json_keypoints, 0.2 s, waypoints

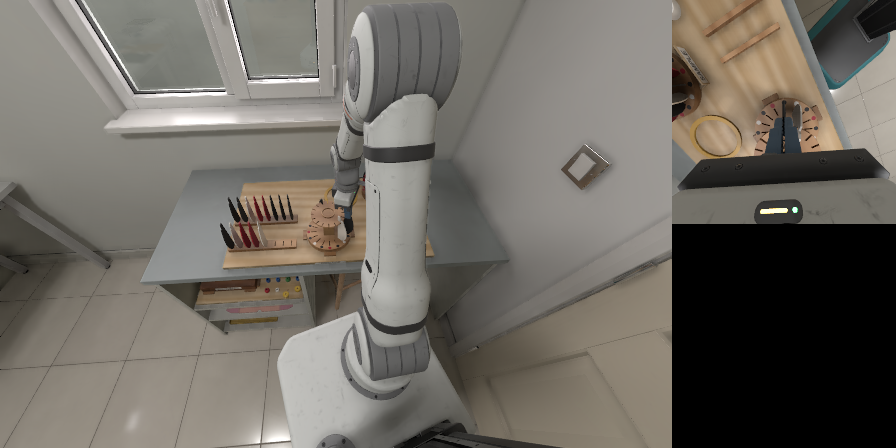R 465 -94 161, -4 -5 -100, -78 63 0, 2. Base. Head -20 52. Camera -6 124 760, 58 -22 -78, -35 -94 0
{"arm": {"points": [469.7, -87.2, 281.0, 473.2, -100.5, 161.3, 456.2, -86.6, 161.3]}, "base": [0.0, 0.0, 0.000], "head": [-0.355, 0.902]}

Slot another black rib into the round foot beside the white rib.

{"arm": {"points": [472.8, -83.2, 280.7, 474.6, -97.3, 161.1, 459.1, -84.6, 161.0]}}
